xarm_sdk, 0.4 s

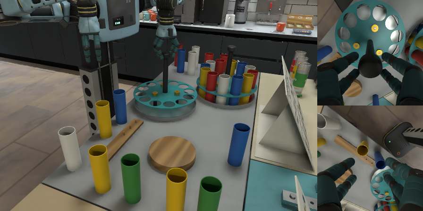R 309 -371 330, 0 0 -100, -75 66 0, 54, tips 18 -35 131, 19 35 131, -19 35 131, -19 -35 131. L 395 -32 261, 1 0 -100, 51 86 0, 40, tips 18 28 131, 19 -28 131, -19 -28 131, -19 28 131. Base. Camera 969 -907 593, -50 71 -50, 82 58 0
right.set_servo_cartesian([309.4, -370.5, 329.8, 179.8, 0.1, -131.1])
right.set_gripper_position(410)
right.move_thumb(18.4, -35.0, 131.2)
right.move_index(18.6, 35.1, 130.9)
right.move_middle(-18.6, 34.9, 131.1)
right.move_ring(-18.6, -35.0, 130.8)
left.set_servo_cartesian([395.2, -31.6, 261.3, 180.0, 0.3, 149.3])
left.set_gripper_position(305)
left.move_thumb(18.2, 28.2, 130.9)
left.move_index(18.6, -28.1, 131.1)
left.move_middle(-18.6, -28.4, 131.2)
left.move_ring(-18.6, 27.8, 131.2)
base.move(0.0, 0.0, 0.0)

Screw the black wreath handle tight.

right.set_servo_cartesian([309.4, -370.4, 329.7, 179.9, 0.0, -131.1])
right.set_gripper_position(409)
right.move_thumb(18.3, -35.3, 131.5)
right.move_index(18.6, 34.9, 130.9)
right.move_middle(-18.6, 34.6, 130.9)
right.move_ring(-18.6, -34.4, 130.7)
left.set_servo_cartesian([395.2, -31.4, 261.6, 180.0, 0.3, 149.1])
left.set_gripper_position(78)
left.move_thumb(18.2, 14.9, 131.0)
left.move_index(18.6, -15.1, 131.2)
left.move_middle(-18.6, -15.3, 131.2)
left.move_ring(-18.6, 14.8, 131.3)
base.move(-0.1, 0.1, 0.0)
